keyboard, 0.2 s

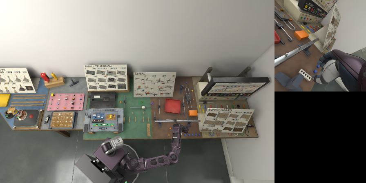R 445 1601 381, -1 100 -1, 99 1 14, 32, tips 12 17 105, 20 62 105, 5 62 105, -8 34 56, -18 33 50. Base. Camera 2472, 1 90 43, 100 -1 0

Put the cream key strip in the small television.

> d2 f42
